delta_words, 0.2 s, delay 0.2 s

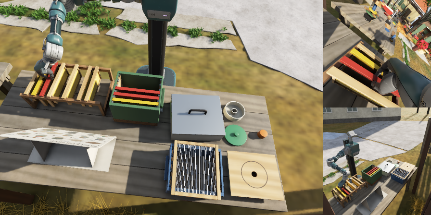R -581 894 683, 0 100 0, -100 0 9, 5, tips 15 33 124, 16 61 126, 6 44 66, -10 41 58, -21 40 53. Base. Camera 1052, 4 87 49, 100 -5 0

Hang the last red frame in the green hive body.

R up 38 close 5t502513496i502487496m500500497r499501498l500501499 B500500500
